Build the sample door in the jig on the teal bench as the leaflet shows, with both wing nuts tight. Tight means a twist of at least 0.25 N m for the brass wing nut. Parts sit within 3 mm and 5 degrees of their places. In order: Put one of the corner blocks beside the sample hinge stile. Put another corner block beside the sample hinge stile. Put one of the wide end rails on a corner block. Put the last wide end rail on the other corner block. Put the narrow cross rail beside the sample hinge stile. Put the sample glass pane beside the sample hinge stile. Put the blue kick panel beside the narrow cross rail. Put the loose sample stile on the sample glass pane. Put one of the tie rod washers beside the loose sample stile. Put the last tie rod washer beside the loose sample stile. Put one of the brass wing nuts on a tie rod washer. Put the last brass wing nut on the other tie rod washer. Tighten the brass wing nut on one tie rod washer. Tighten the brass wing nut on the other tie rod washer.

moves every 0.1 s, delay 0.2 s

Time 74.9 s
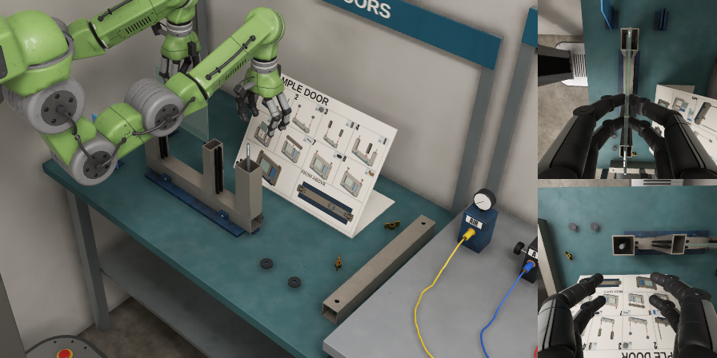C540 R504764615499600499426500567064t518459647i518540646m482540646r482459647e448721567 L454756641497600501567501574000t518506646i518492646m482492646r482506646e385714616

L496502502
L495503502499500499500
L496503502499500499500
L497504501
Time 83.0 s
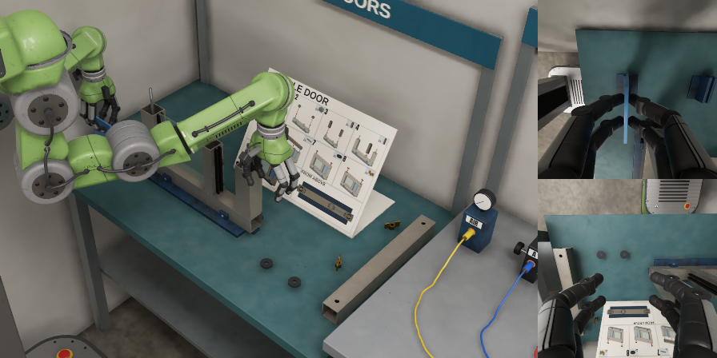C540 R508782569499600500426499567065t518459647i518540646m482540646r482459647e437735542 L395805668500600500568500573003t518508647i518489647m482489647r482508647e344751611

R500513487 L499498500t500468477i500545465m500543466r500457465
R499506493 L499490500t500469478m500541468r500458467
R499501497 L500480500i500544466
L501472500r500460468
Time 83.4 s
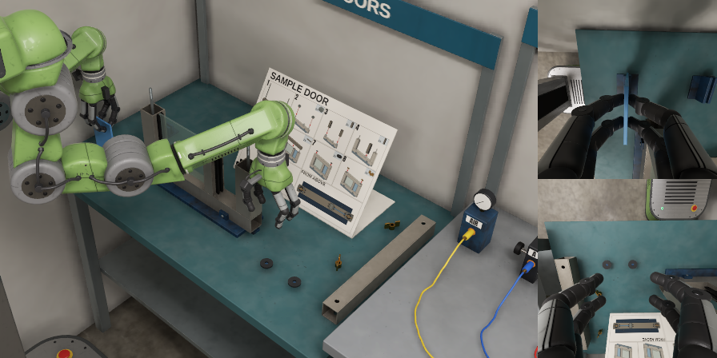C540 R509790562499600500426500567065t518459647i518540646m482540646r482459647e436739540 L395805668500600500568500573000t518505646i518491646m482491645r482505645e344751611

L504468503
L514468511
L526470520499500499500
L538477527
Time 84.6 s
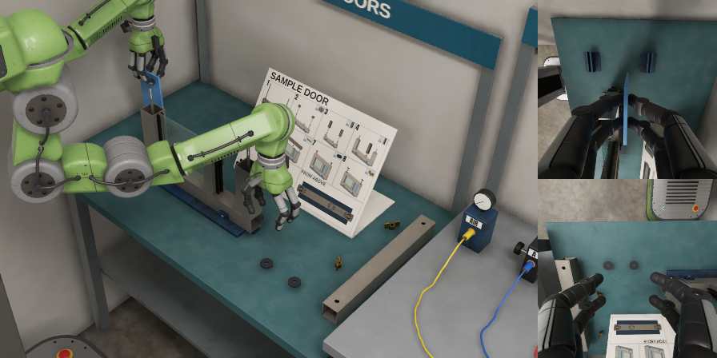C540 R509790562500600500426500567065t518459647i518540646m482540646r482459647e435739539 L433774683502600497568501573000t518505646i518491646m482491645r482505645e376725634

L529466464499500498500
L528469461
L528472459499500499500
L528474456499500498500
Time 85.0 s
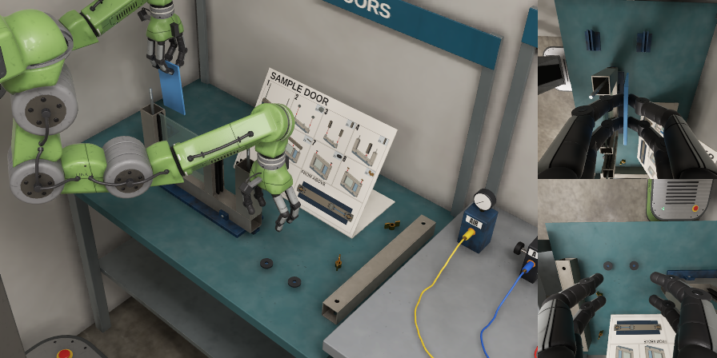C540 R509790562500600500426500567065t518459647i518540646m482540646r482459647e435739539 L446759669504600497568500574000t518505646i518491646m482491645r482505645e382715629

L528477455e517485484
L528480455498500499500e519490485
L529483454498500499500e520490485
L530486453e520489483
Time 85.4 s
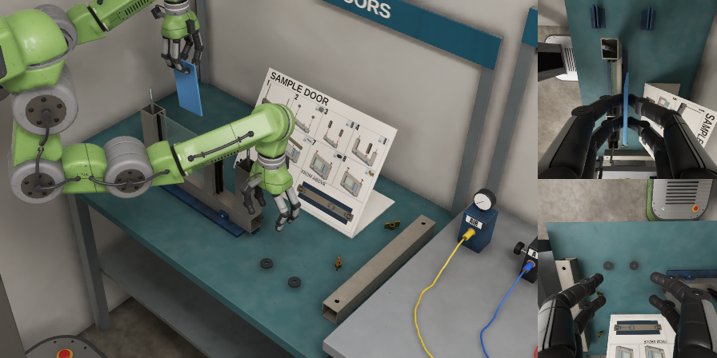C540 R509790562500600500426500567065t518459647i518540646m482540646r482459647e435739540 L460748648505600495567500574000t518505646i518491646m482491645r482505645e389708622

L529490453499500499500
L528495453499500498500
L527500455
L522508463
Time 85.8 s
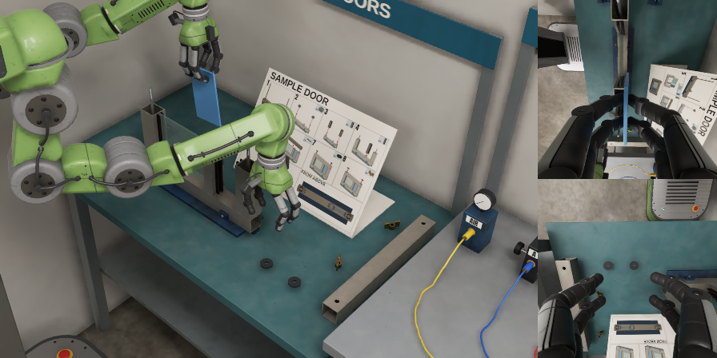C540 R509790562500600500426500567065t518459647i518540646m482540646r482459647e435738540 L472744631506600494567500574000t518505646i518491646m482491645r482505645e397704614

L517514472499500499500
L509516484
L503513494
L499508499
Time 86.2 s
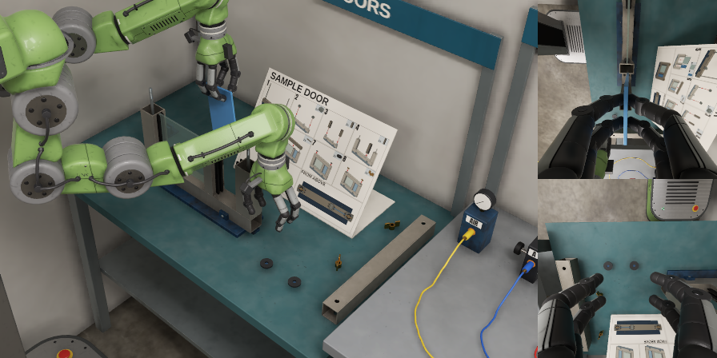C540 R509790562500600500426500567065t518459647i518540646m482540646r482459647e435738540 L481748616507600493567501574000t518505646i518491646m482491645r482505645e402705609

hold
L497499500500499499500
hold
hold
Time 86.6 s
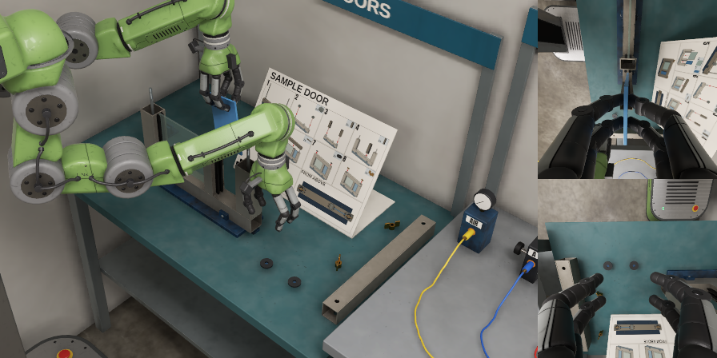C540 R509790562500600500426500567065t518459647i518540646m482540646r482459647e435738540 L481751616507599493567500574000t518505646i518491646m482491645r482505645e402707608

hold
hold
L498499501
R498498501 L497499501
hold
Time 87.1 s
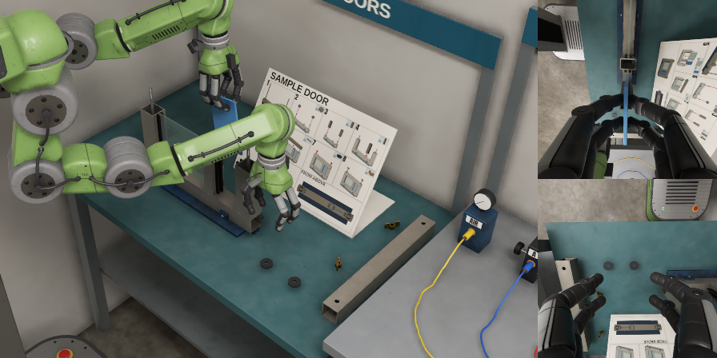C540 R509790562500600500426500567065t518459647i518540646m482540646r482459647e435738540 L481751616508599493567500574000t518505646i518491646m482491645r482505645e402707608

Lt500470480i500544465m500542467r500460469
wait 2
L499500500
L499502501499501501500
L499504501
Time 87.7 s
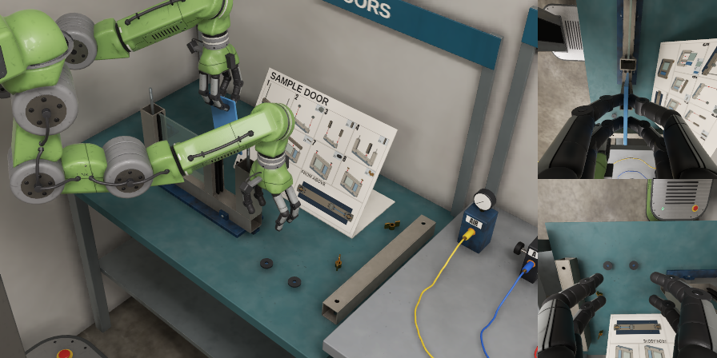C540 R509790562500600500426500567065t518459647i518540646m482540646r482459647e435738540 L481752616508599493567500574000t518505646i518491646m482491645r482505645e402707609

L499505500499501501500
L499504500
L499503500
L498504500
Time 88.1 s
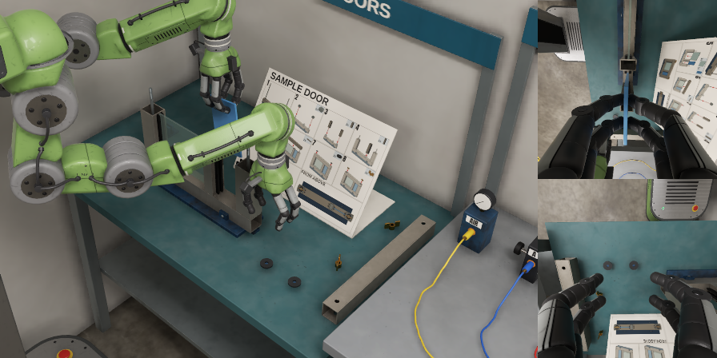C540 R509790562500600500426500567065t518459647i518540646m482540646r482459647e435738540 L482754616506599492568502573000t518505646i518491646m482491645r482505645e403707609

L497503500
L496502501
L496501501501500500500
L497501501501500501500
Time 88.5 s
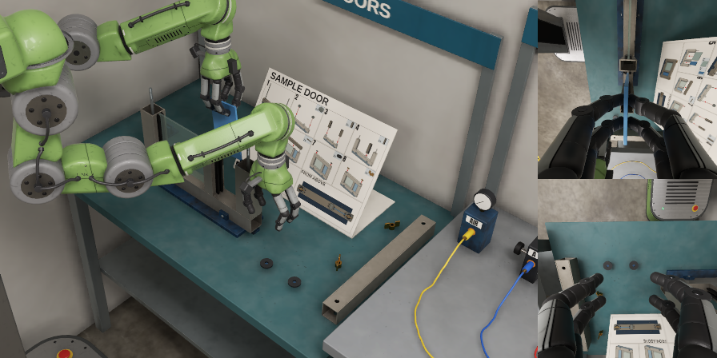C540 R509790562500600500426500567065t518459647i518540646m482540646r482459647e435738540 L481755617506599492568502574000t518505646i518491646m482491645r482505645e402708609

L499501499502500502500
L501502497502500503500
L502502496503500503500
L502502496503500503500
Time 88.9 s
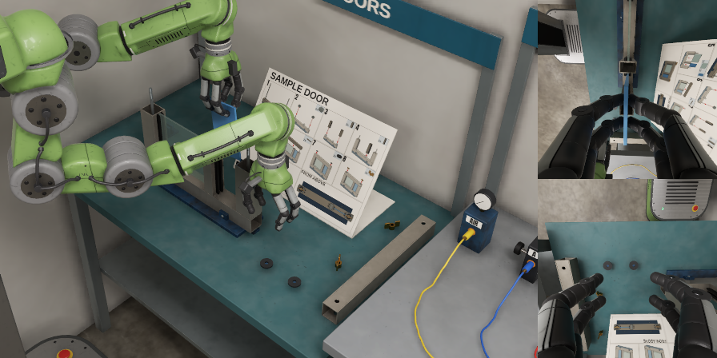C540 R509790562500600500426500567065t518459647i518540646m482540646r482459647e435738540 L482757616503600494568502574000t518505646i518491646m482491645r482505645e404707608

L501503496503500502500
L501503497502500502500
Re502499501 L501503497502500502500e508502498
L500503498e506505498
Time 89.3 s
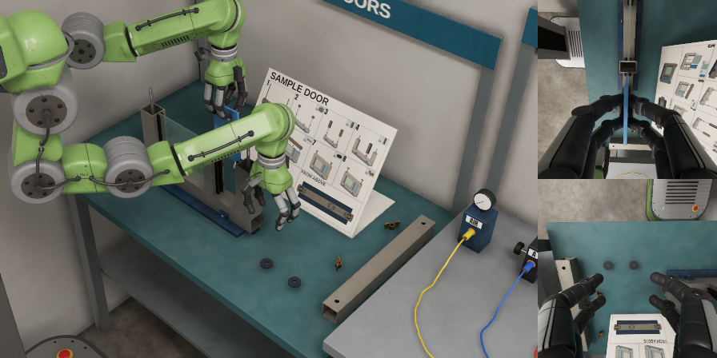C540 R509790562500600500426500567065t518459647i518540646m482540646r482459647e435738540 L483758615499600498568502574000t518505646i518491646m482491645r482505645e407705607

Re502499501 L499505498e503507499
L499502499
hold
L498499500
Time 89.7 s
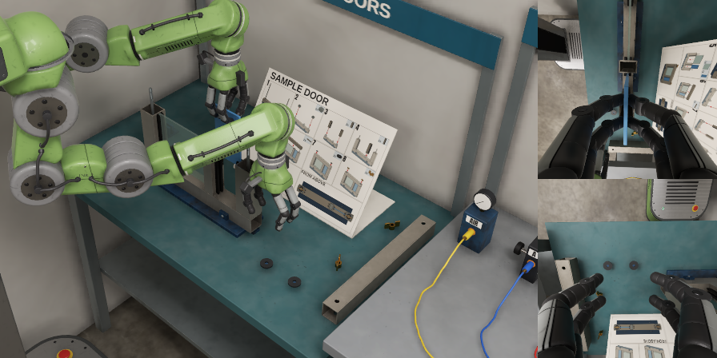C540 R509790562500600500426500567065t518459647i518540646m482540646r482459647e435738540 L484760614498600499568502574000t518505646i518491646m482491645r482505645e408708606

hold
L498500500
L498507500
L498518500
L498532500
L498543500
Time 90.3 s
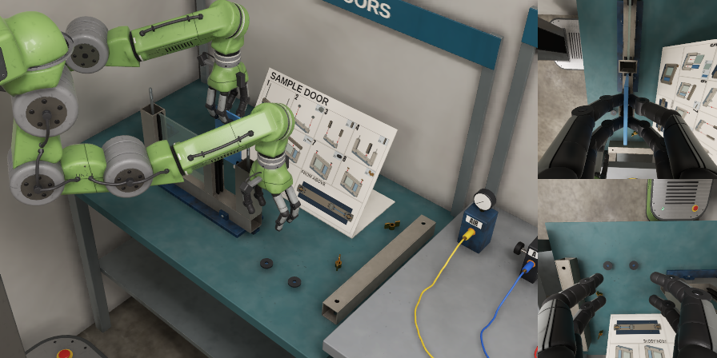C540 R509790562500600500426500567065t518459647i518540646m482540646r482459647e435738540 L484762614498600499568502574000t518505646i518491646m482491645r482505645e408710606

L498546500
L498544500
L498537500
L498529500
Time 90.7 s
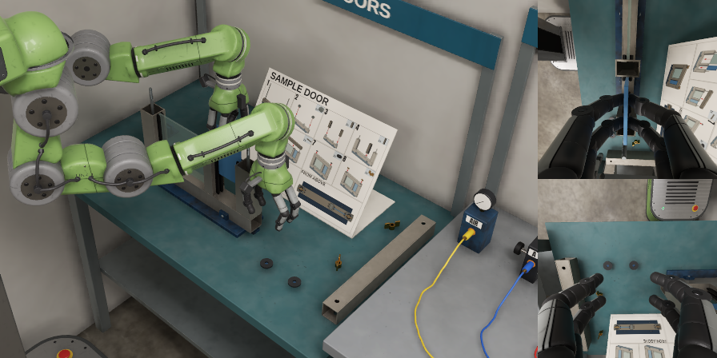C540 R509790562500600500426500567065t518459647i518540646m482540646r482459647e435738540 L484780614498600499568502574000t518505646i518491646m482491645r482505645e408719606

L499519500
L499513499
L498506499
hold
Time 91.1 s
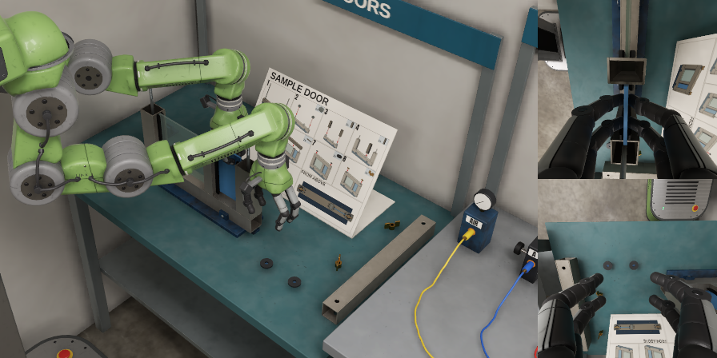C540 R509790562500600500426500567065t518459647i518540646m482540646r482459647e435738540 L484792614498600499568502574000t518505646i518491646m482491645r482505645e408722606

L498500500
hold
hold
L498499500t500474484i500540472m500537473r500465476
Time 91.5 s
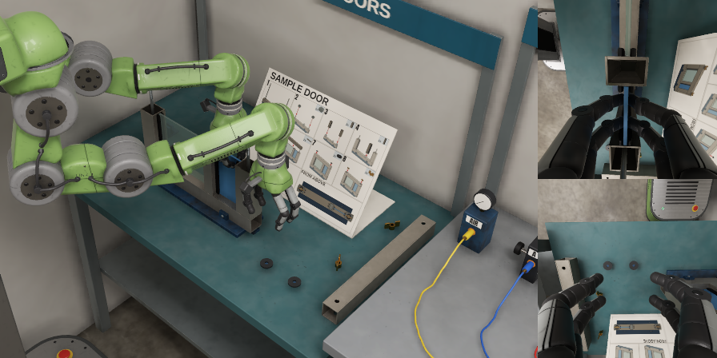C540 R509790562500600500426500567065t518459647i518540646m482540646r482459647e435738540 L484792614498600499568502574000t518505646i518491646m482491645r482505645e408722606

L498498500t500489494i500519491m500518491r500484492
L499498500t500501500i500500501m500500501r500500501
L499496500t500501500i500499500m500499500r500501500
L498488500t500501499i500499499m500499499r500501499
L497479501t500501499i500499499m500499499r500501499
L492472504t500504499i500497499m500497499r500504499
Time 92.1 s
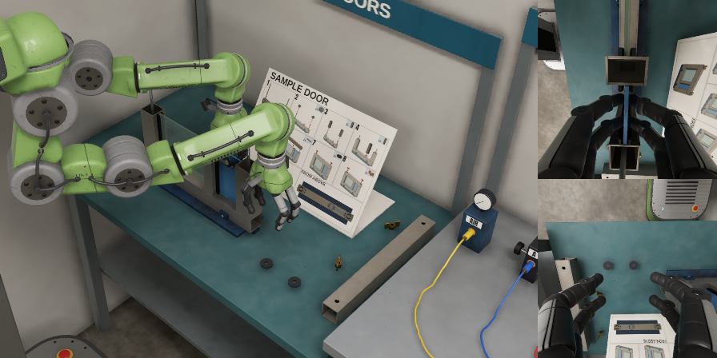C540 R509790562500600500426500567065t518459647i518540646m482540646r482459647e435738540 L484790614498600499568502574003t518508646i518489647m482489646r482508646e408722606

L484470509501500499500t500511501i500490500m500489500r500512500
L470474517502500498500t500512501i500489500m500488501r500513501
L459479524502500497500t500509501i500493500m500492501e463523507
L452486527503500497500i500497500m500498500e460527507
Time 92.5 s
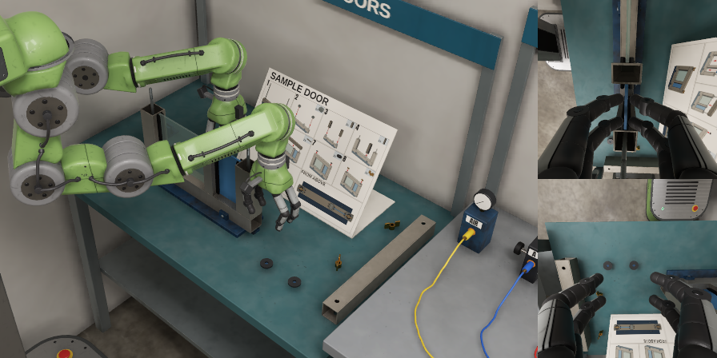C540 R509790562499600500426500567065t518459647i518540646m482540646r482459647e435738540 L479779618501600501568499574021t518518646i518481646m482480646r482517646e401724607

L450490528503500497500
L449497526503500497500t500501500m500501500
L449501525504500496500
L449506523504500496500
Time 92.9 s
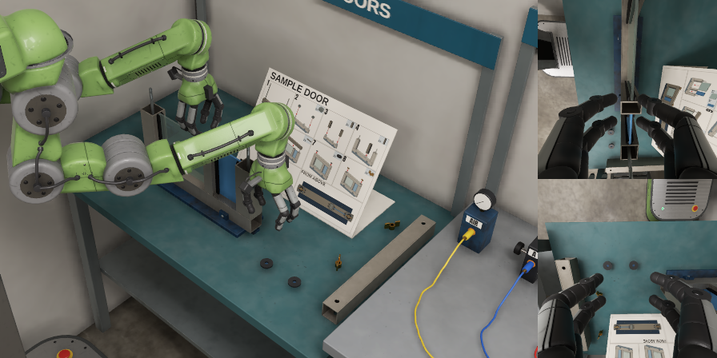C540 R508790562500600500426500567065t518459647i518540646m482540646r482459647e435737540 L462775628507600504567492574027t518521647i518478646m482478646r482521647e383736609

L448510521504500496500
L447516517504500497500
L447521513504500497500
L448524509504500496500
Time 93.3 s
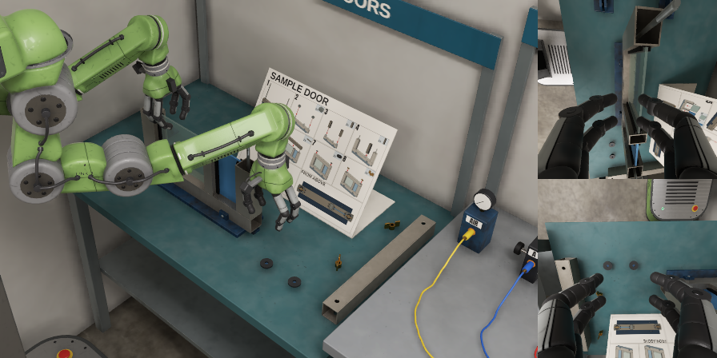C540 R509790562499600500426500567065t518459647i518540646m482540646r482459647e435737540 L442777637514598510566483573028t518522647i518478646m482478646r482521647e362746608

L448526506503500496500
L449527504503500496500
L451527503504500496500
L452526502504500497500
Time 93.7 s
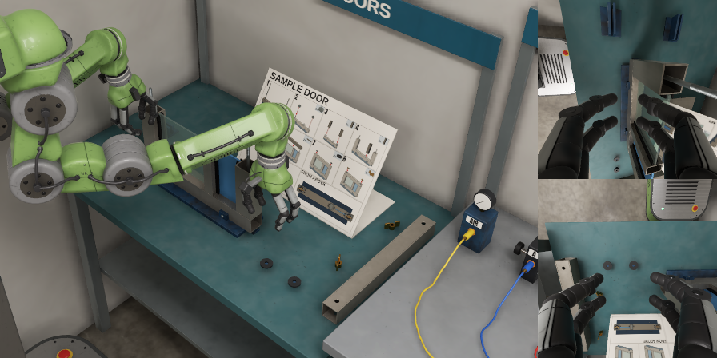C540 R508790562500600500426500567065t518459647i518540646m482540646r482459647e435737540 L418789641522596515565474572028t518522647i518478646m482478646r482521647e340756601

L454525502503499497500
L461522501502499497500
Re500499500 L469518501502500498500e474505478
L477513500
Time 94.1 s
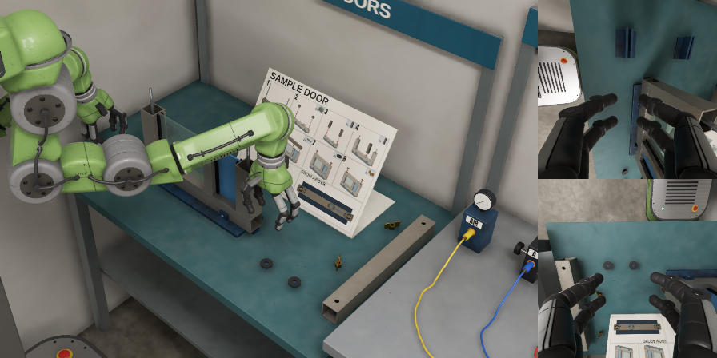C540 R508790562500600500426500567065t518459647i518540646m482540646r482459647e436737540 L400799642527594519563468571028t518522647i518478646m482478646r482521647e321760590

L485508500501500500500
L492503500
hold
hold
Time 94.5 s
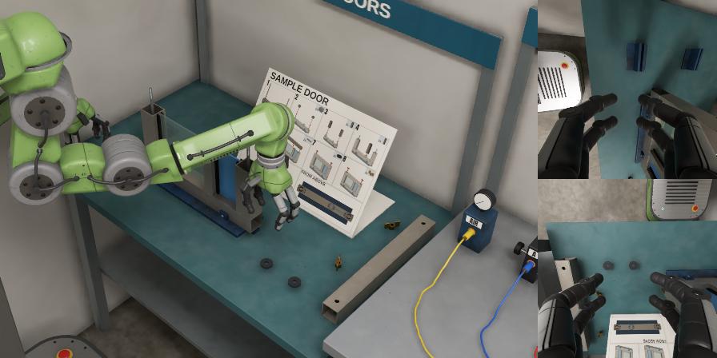C540 R508790562500600500426500567065t518459647i518540646m482540646r482459647e436737540 L393803643527594520563466570028t518522647i518478646m482478646r482521647e316761585

L499500499
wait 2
L499500499
L499501499
Re500504500 Le500499500
hold
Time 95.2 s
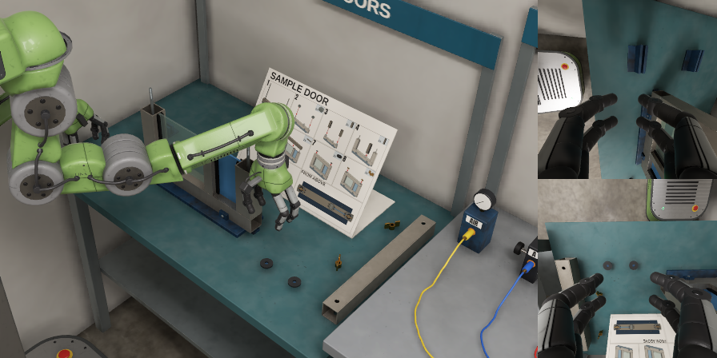C540 R508790562500600500426500567065t518459647i518540646m482540646r482459647e436737540 L393803643527594520563467570028t518522647i518478646m482478646r482521647e316761585

hold
hold
B500497500
B500490500
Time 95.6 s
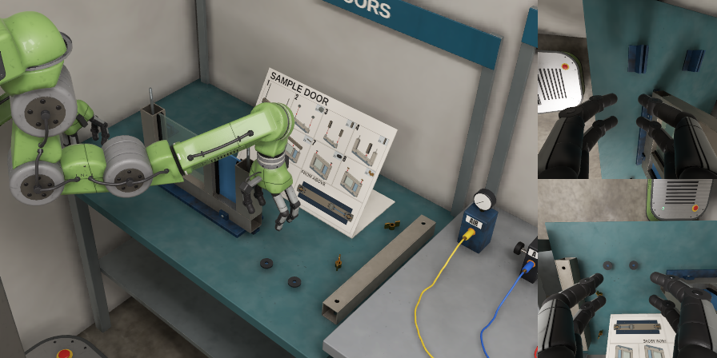C540 R508790562500600500426500567065t518459647i518540646m482540646r482459647e436738540 L393803642527594520563467570028t518522647i518478646m482478646r482521647e316761585

B500481500
B500470501
B500460501
B501452501
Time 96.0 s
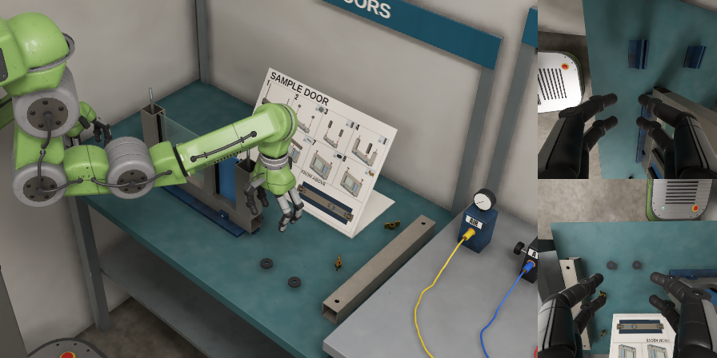C540 R513789558500600499426501567065t518459647i518540646m482540646r482459647e441738535 L398803638528594520563467570028t518522647i518478646m482478646r482521647e321761580

B501446501
B501441501
B500439501
B500439501
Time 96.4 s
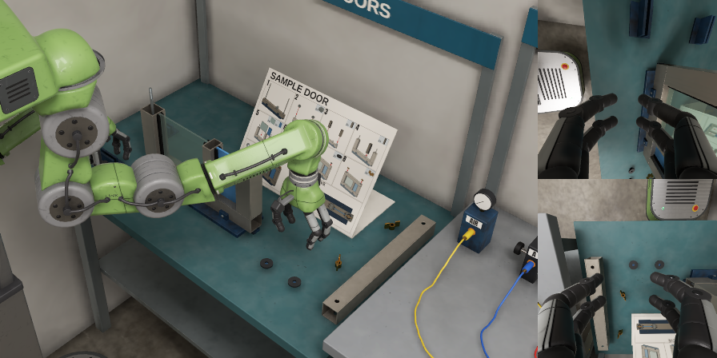C540 R532790541500600500425500567065t518459647i518540646m482540646r482459647e457738521 L417803621527594520563467570028t518522647i518478646m482478646r482521647e337761565

B501440501
B501443501
B501447501
B500455501
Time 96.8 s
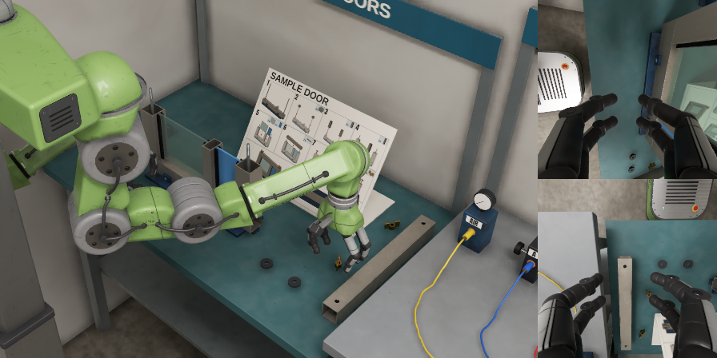C540 R550790525500600500425500566065t518459647i518540646m482540646r482459647e476738504 L435803604527594521563467571028t518522647i518478646m482478646r482521647e355761548

B500463501
B500473501
B500483501
hold
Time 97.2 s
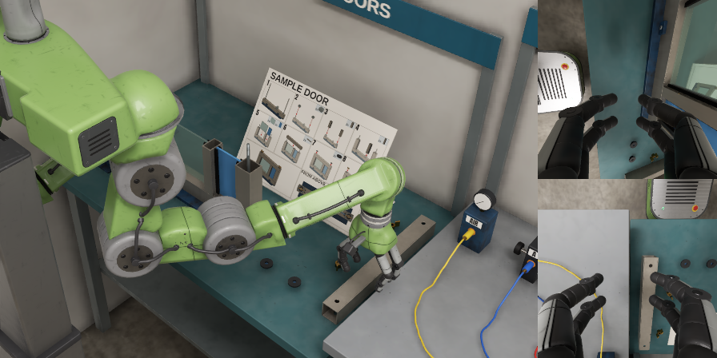C540 R561790515499600500425499566065t518459647i518540646m482540646r482459647e487738493 L445803595527594521562467571028t518522647i518478646m482478646r482521647e367761537

hold
hold
hold
hold
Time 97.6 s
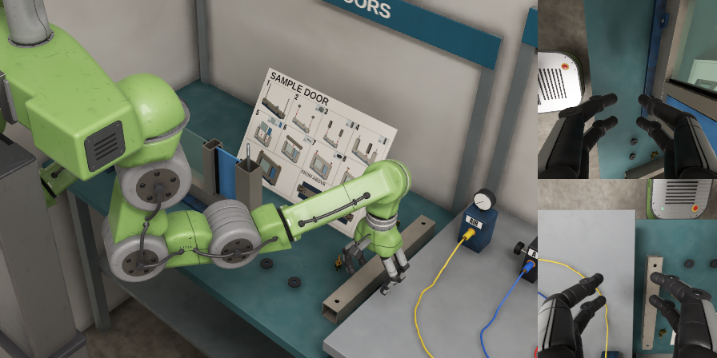C540 R561789516500600500425500566065t518459647i518540646m482540646r482459647e488738492 L445803595527594521562467571028t518522647i518478646m482478646r482521647e368761536

hold
hold
hold
R498499500
